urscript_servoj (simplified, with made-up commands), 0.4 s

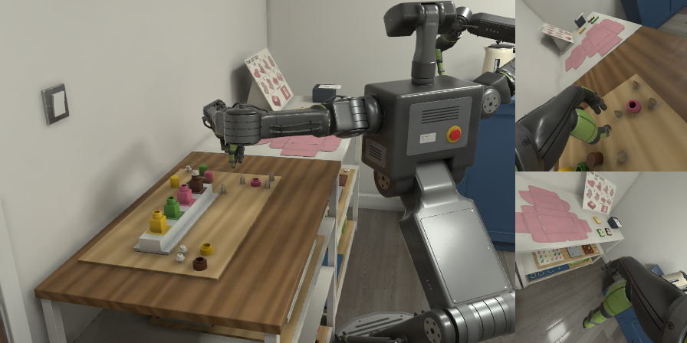R joints -1 114 33 122 -77 74 -136, 383 -306 313, 0 0 -100, 100 0 0, 96, tips 15 -12 123, 21 106 124, 4 106 125, -13 107 122, -28 104 102. L joints 63 101 -70 107 116 -52 -39, 370 447 95, 0 -1 -100, -81 58 -1, 29, tips 15 -25 124, 24 -69 125, 6 -69 126, -10 -41 65, -22 -39 59. Torso joints 342. Base. Camera -1220 925 707, 88 -31 -36, -34 -94 -3
right: servoj([-0.0144, 1.9952, 0.5685, 2.1228, -1.3513, 1.2866, -2.3719])
right: rq_move(0)
right: set_thumb([0.015, -0.012, 0.123])
right: set_index([0.021, 0.106, 0.124])
right: set_middle([0.004, 0.106, 0.125])
right: set_ring([-0.013, 0.107, 0.122])
right: set_little([-0.028, 0.104, 0.102])
left: servoj([1.0985, 1.7713, -1.2160, 1.8680, 2.0271, -0.8989, -0.6748])
left: rq_move(177)
left: set_thumb([0.015, -0.025, 0.124])
left: set_index([0.024, -0.069, 0.125])
left: set_middle([0.006, -0.069, 0.126])
left: set_ring([-0.010, -0.041, 0.065])
left: set_little([-0.022, -0.039, 0.059])
set_torso([0.342])
set_base([0.000, 0.000, 0.0000])

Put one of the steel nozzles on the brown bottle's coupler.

left: servoj([1.0609, 1.7163, -1.2258, 1.9149, 1.9295, -0.8155, -0.5756])
left: set_ring([-0.010, -0.040, 0.066])
left: set_little([-0.021, -0.039, 0.060])
set_base([0.000, 0.000, -0.0002])
